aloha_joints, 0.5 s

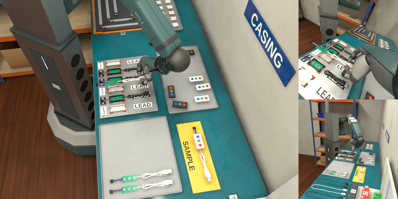R joints 106 71 58 93 -143, -106 -463 62, -30 27 -92, 71 71 -3, 4, tips 18 33 106, 18 60 108, 7 44 64. Torso joints 682. Base. Camera -648 -793 846, 50 27 -82, 47 -88 -1
[1.849, 1.233, 1.015, 1.620, -2.492, 0.04, 0.018, 0.033, 0.106, 0.018, 0.060, 0.108, 0.007, 0.044, 0.064, 0.682, 0.000, 0.000, 0.000]

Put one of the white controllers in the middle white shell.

[1.827, 1.274, 1.010, 1.546, -2.461, 0.00, 0.018, 0.035, 0.105, 0.019, 0.056, 0.106, 0.007, 0.044, 0.064, 0.682, 0.000, 0.000, -0.001]
